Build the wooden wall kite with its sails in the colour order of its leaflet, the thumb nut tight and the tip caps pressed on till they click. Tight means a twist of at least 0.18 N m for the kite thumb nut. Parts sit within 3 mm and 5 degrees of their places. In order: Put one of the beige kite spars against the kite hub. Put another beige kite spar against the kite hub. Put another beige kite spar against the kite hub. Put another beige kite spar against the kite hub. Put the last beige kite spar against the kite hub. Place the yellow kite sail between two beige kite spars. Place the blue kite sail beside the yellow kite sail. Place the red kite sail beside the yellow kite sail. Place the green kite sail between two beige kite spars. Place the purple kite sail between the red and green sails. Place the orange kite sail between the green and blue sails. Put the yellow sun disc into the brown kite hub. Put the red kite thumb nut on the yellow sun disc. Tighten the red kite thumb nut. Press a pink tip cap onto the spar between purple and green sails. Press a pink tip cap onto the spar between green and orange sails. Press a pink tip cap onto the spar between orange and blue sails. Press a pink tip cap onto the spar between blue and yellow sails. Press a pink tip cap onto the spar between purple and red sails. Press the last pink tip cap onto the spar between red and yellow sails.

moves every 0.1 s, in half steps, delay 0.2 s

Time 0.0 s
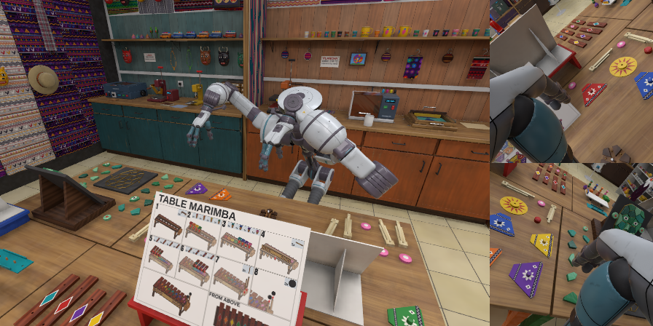C525 R438617591500600500438500422119t521486652i530630654m506630655e471569726 L529606498500600500562500578119t521514652i530370654m506370654e628610464

hold
R500498500 L500498500
R500492500e496498501 L500490500e499494503
R501482502e494494502 L501482502e499486503
R501474502e492488503 L501474502e501478504
R501468502e492480503 L501468502e502472506
R500460500e494470502 L500460500e503464508
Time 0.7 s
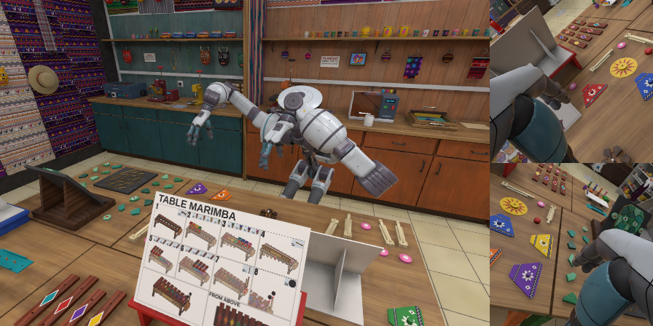C525 R438615592500600500438500422119t521486652i530630654m506630655e470568727 L529603499500600500562500578119t521514652i530370654m506370654e628608464

R500454500e494466502 L500454500e501462508
R500448500e496464501 L500450500e498460507
R500452500e496464501 L501450502498500501500e498460507
R500456500498500501500e496464501 L501456502e500462506
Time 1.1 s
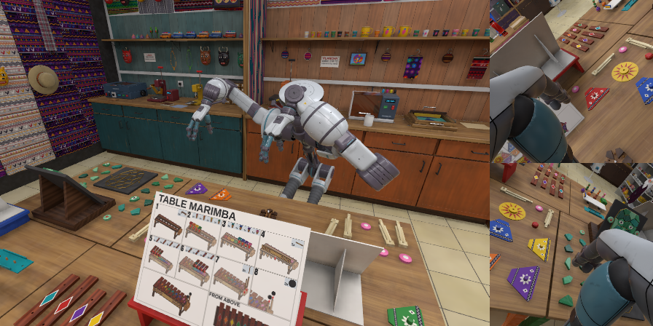C525 R438606592500600500438500422119t521486652i530630654m506630655e469561727 L529594499500600500562500578119t521514652i530370654m506370654e627599466

R500454500e496462501 L500456500e502460506
R500454500e498460501 L501456497e505458507
R500458500e497460499 L502456499e504460505
R500458500e497460499 L500458500e502460506
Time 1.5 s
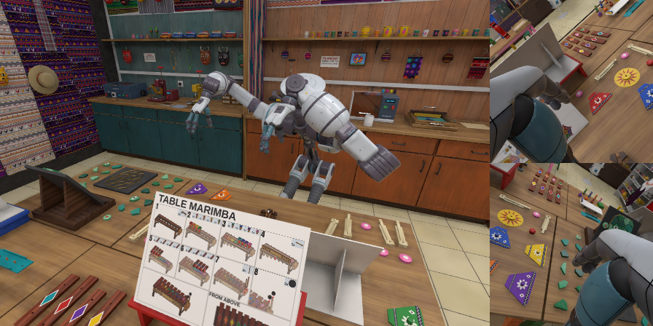C525 R438595592500600499438499422119t521486652i530630654m506630655e468553727 L529584499500600499562501578119t521514652i530370654m506370654e628591467

R500456500e497458499 L500456500e502458506
R500450500e499456498 L500450500e500456506
R500454500e499458498 L500452500e500458506
R500458500e500460500 L500458500e502460506
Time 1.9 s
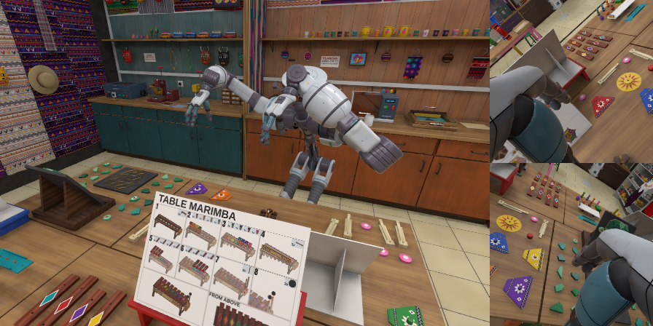C525 R438586592500600499438499422119t521486652i530630654m506630655e468544727 L529574499500600499562501578119t521514652i530370654m506370654e628582468

R500456500e500460500 L500458500e502460506
R500454500e500458500 L500456500e502460506
R500454500e500456500 L500452500e500458506
R500456500e501456502 L500456500e502460506
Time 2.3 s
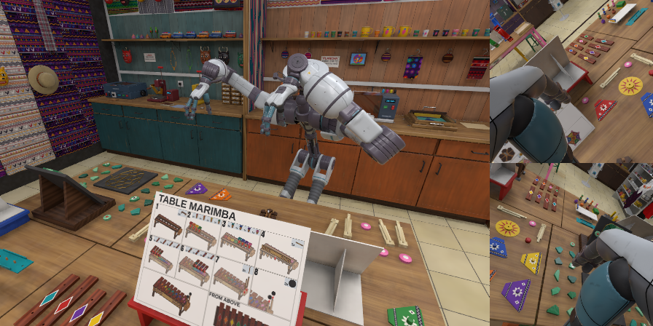C525 R438576592500600499438499422119t521486652i530630654m506630655e468535727 L529565499500600499562501578119t521514652i530370654m506370654e628573469

R500454500e501456502 L501454502e500458506
R501456502e501456502 L501456502e502460506
R501454502e503452501 L500454500e503458508
R502452499e503452501 L500452500e503456508
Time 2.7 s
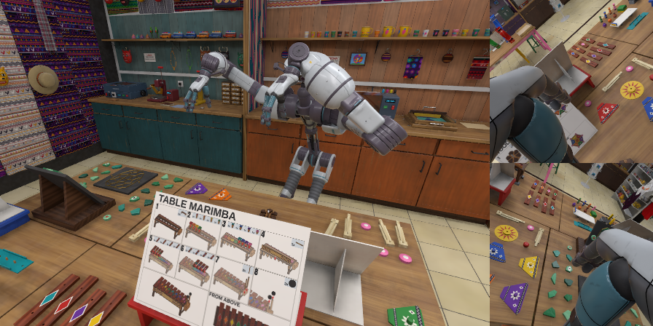C525 R438567592500600499438499422119t521486652i530630654m506630655e468526727 L530555499500600499562501578119t521514652i530370654m506370654e628564471

R502454499e503454501 L500454500e503458508
R500460500e503456503 L500460500e505462509
R498462501e503456503 L501462502498500501500e507464508
R501460502498500501500e504454505 L501460502e508462510
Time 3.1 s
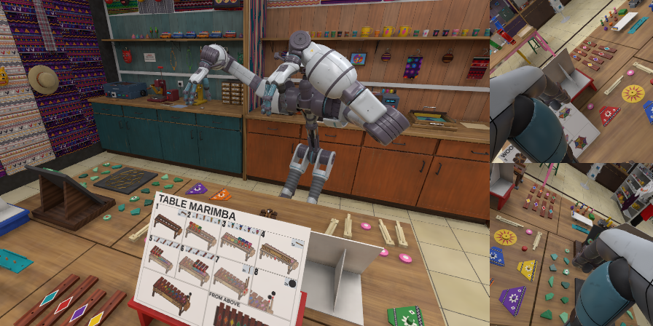C525 R438557592500600499438499422119t521486652i530630654m506630655e468516727 L530545499500600499562501578119t521514652i530370654m506370654e629555472

R501454502e506448504 L501454502e509456512
R501452502e506442504 L503452501e509454514
R503454501e507440502 L503454501e510456516
R502456499e507440502 L500456500e511456517
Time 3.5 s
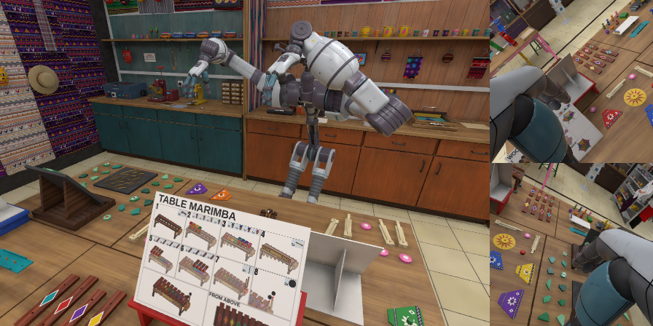C525 R438548592500600499438499422119t521486652i530630654m506630655e470504728 L530536499499600499562502578119t521514652i530370654m506370654e630546475

R500456500e509438501 L500458500e513458519
R498460501e511436500 L499460498e514460521
R498466501e510436498 L499466498e515464522
R499474498e509436497 L499476498e518468525
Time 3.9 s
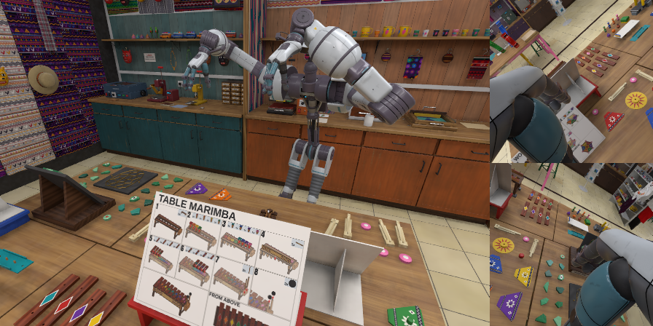C525 R438539592500600499438499422119t521486652i530630654m506630655e471491728 L530527499499600499563501578119t521514652i530370654m506370654e632537479

R499482496500500500500e507450495 L499486498e515480522
R499494496502500499500e502472495 L499494496502500499500e505496513
R497506497 L496508495e495510504
L494504496e494508500
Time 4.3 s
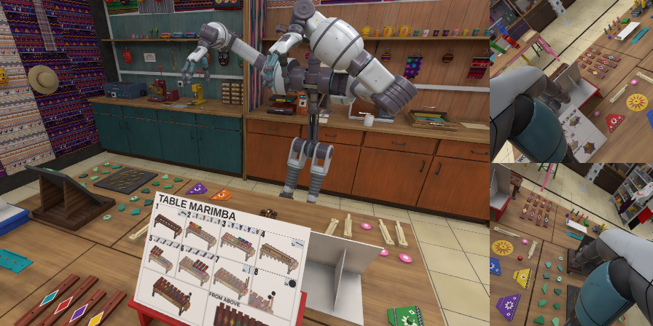C525 R438534592500600500438500422119t521486652i530630654m506630655e473480727 L530522499500600499562501578119t521514652i530370654m506370654e635533483

R497494499
hold
hold
hold
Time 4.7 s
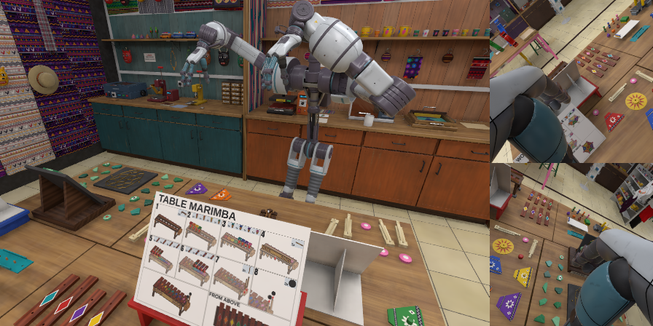C525 R437535591500600500438500421119t521486652i530630654m506630655e473480726 L529524498500600500562500578119t521514652i530370654m506370654e634534483

R500498500 B501499501
B505495503
B511490505
B516486508
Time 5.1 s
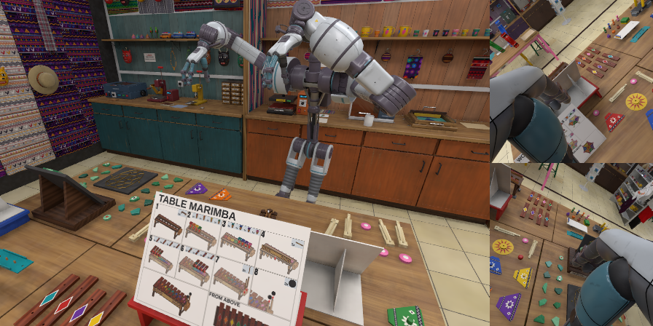C525 R438535591500600500438500421119t521486652i530630654m506630655e471480726 L529523498500600500562500578119t521514652i530370654m506370654e633534483

B520482511
B524477513
B529473515
B533471517
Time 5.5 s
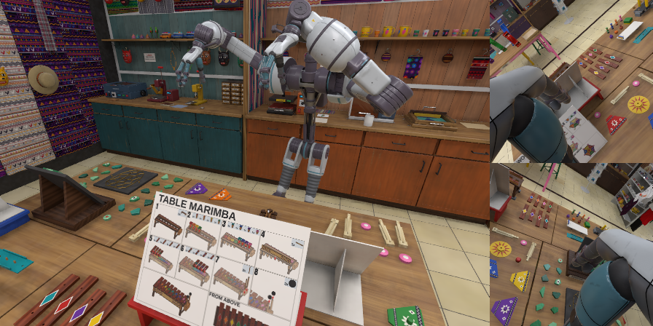C525 R430535585500600500440500420119t521486652i530630654m506630655e458480720 L523523495500600500560500580119t521514652i530370654m506370654e627534482

B536469519
B538466521
B540464522
B541463522
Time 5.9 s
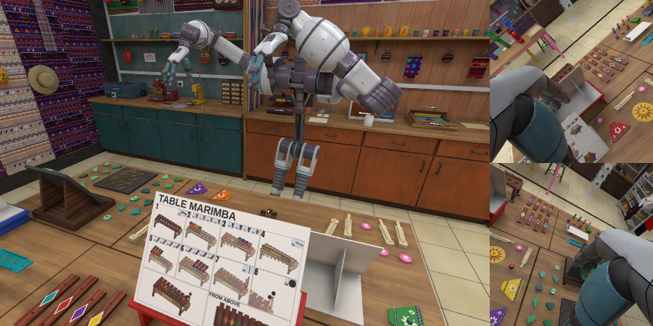C525 R414535573500600500444500417119t521486652i530630654m506630655e434480708 L512523487500600500556501583119t521514652i530370654m506370654e616534480

B542462522
B543462523
B542462523
B541463522
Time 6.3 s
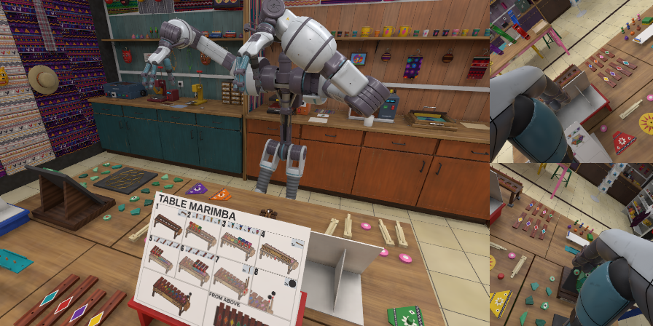C525 R395535556500600500450500413119t521486652i530630654m506630655e407480692 L499523477500600500551500586119t521514652i530370654m506370654e603534477

B539465521
B537467520
B535469518
B531472516
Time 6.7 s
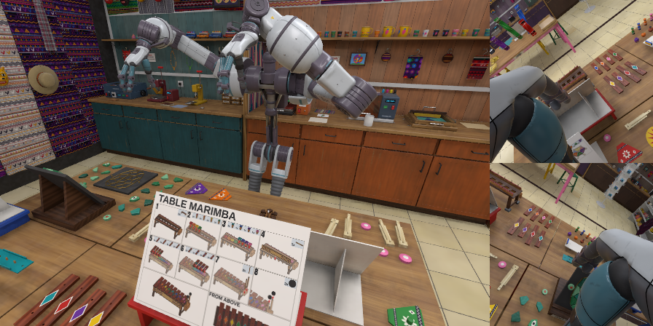C525 R378535538500600500456500410119t521486652i530630654m506630655e382480676 L487523466500600500545500589119t521514652i530370654m506370654e591534473

B527475515
B523479513
B519483510
B514487507
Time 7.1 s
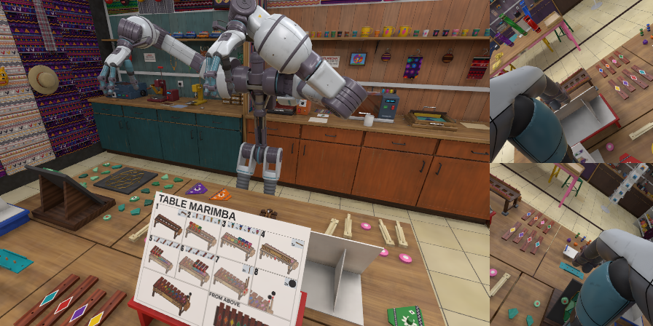C525 R366535524500600500460500408119t521486652i530630654m506630655e364480663 L478523457500600500541500591119t521514652i530370654m506370654e583534469

B509492505
hold
hold
hold
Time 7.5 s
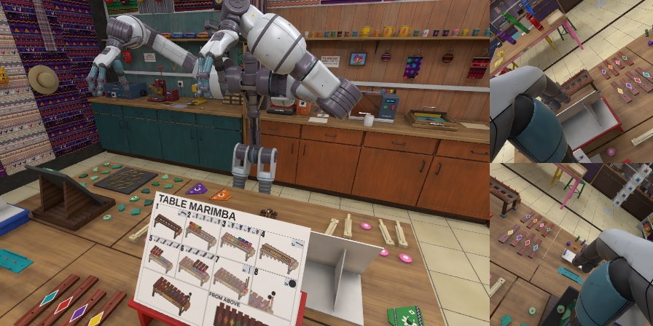C525 R361535518500600500462500408119t521486652i530630654m506630655e359480658 L474523454500600500539500592119t521514652i530370654m506370654e580534468

E501507
E503530
E506561
E509588
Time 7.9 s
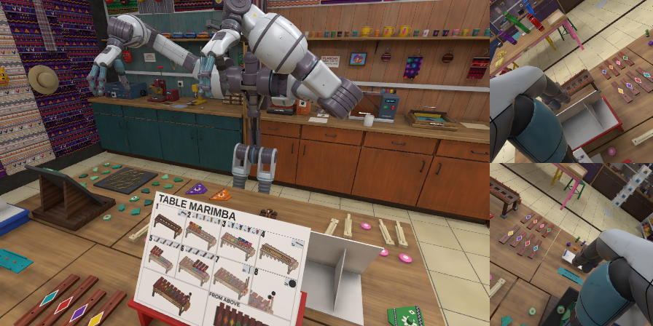C525 R363534519500600500462500408119t521486652i530630654m506630655e359480658 L476523454500600499539501592119t521514652i530370654m506370654e580534468

E511598
E509585
E506555
hold
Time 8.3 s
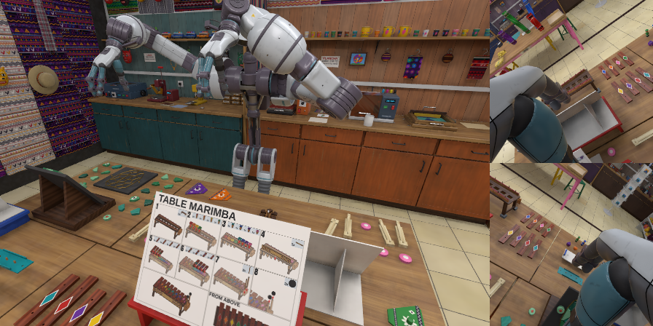C525 R362535519500600500462500408119t521486652i530630654m506630655e359480658 L475523454500600500539500592119t521514652i530370654m506370654e580534468

hold
hold
hold
hold
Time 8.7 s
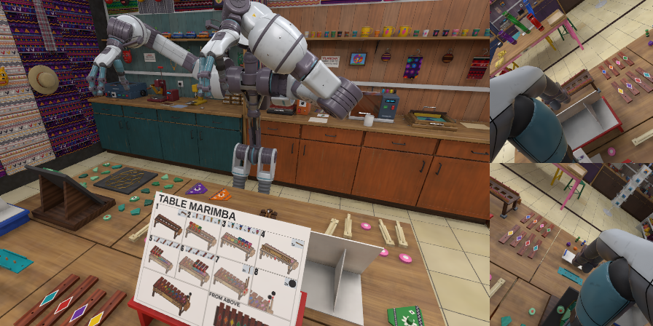C525 R362535519500600500462500408119t521486652i530630654m506630655e359480658 L475523454500600500539500592119t521514652i530370654m506370654e580534468

hold
hold
Li498500500m500510500
Li496500500m500537493
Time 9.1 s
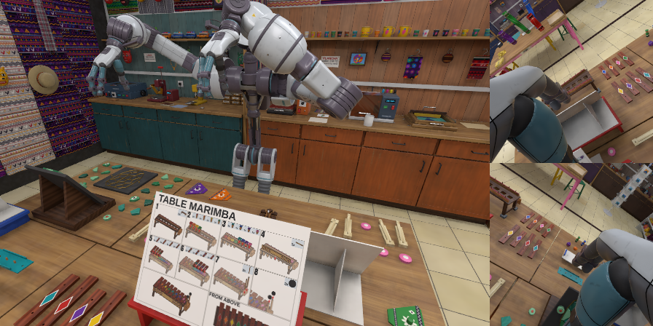C525 R362535519500600500462500408119t521486652i530630654m506630655e359480658 L475523454500600500539500592119t521514652i530370654m506370654e580534468

Li493500499m501564468
Li494500499m502560450
Lm503534450
Lm502511470
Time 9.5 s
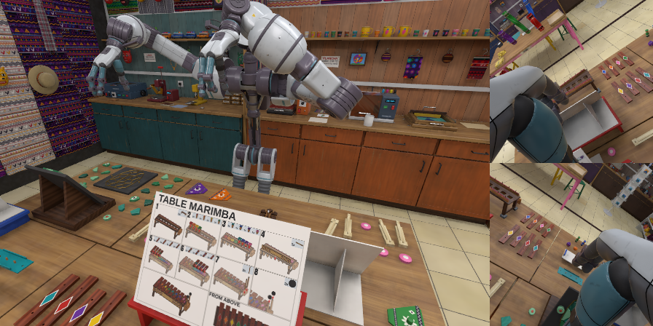C525 R362535519500600500462500408119t521486652i530630654m506630655e359480658 L475523454500600500539500592090t521514652i523371653m507435624e580534468

Lm501502489
Lm500501496
hold
L494508500500502500500t500498501i499510502e504498500
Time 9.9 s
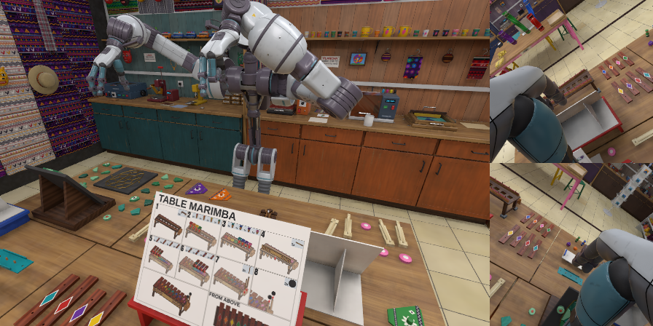C525 R362535519500600500462500408119t521486652i530630654m506630655e359480658 L475523454500600500539500592085t521514652i522371653m509446594e580534468

L480532504500510500500t500494501i499513502e516492504
L462560507500520500500t500491501i500514501e528488505
L446586509500530500500t500489501i500511500e520510504
L436606509500536502500t500489501i500510500e502546500
L430614511502538502500i500510497e488568498
